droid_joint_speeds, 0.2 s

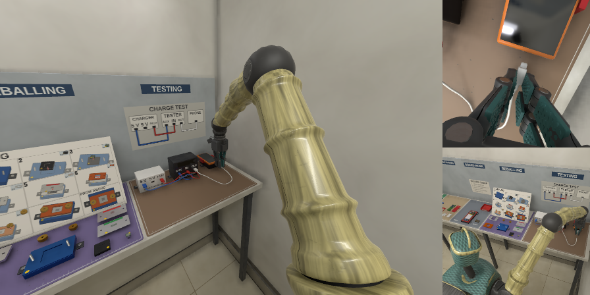R joints 142 17 -13 79 -5 -60 -19, 816 -519 57, 0 -1 -100, 2 -100 1, 11. Torso joints 409. Base. Camera 127 -54 475, 77 -53 -36, -57 -82 0

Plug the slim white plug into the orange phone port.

[-0.03, -0.01, 0.02, -0.04, 0.01, -0.02, 0.01, 1.00, 0.000, 0.000, 0.000, 0.00]
